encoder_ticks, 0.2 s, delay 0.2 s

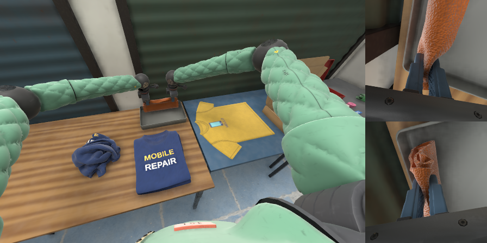R joints 95 29 -118 82 85 -56 -33, 944 -148 906, 24 1 -97, -97 0 -24, 10. L joints 86 23 -102 79 -105 68 -29, 945 40 909, 25 0 -97, -97 -1 -25, 9. Torso joints 747. Base. Head -14 46. Camera 149 -21 1506, 67 -17 -73, -25 -97 0
3131,2377,704,2984,3018,1408,1671,10,3022,2311,883,2945,855,2817,1718,9,747,0,0,2048,1886,2568

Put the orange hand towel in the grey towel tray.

3122,2387,686,3025,2979,1422,1718,5,3006,2326,869,2989,822,2804,1760,0,746,0,0,2048,1885,2568
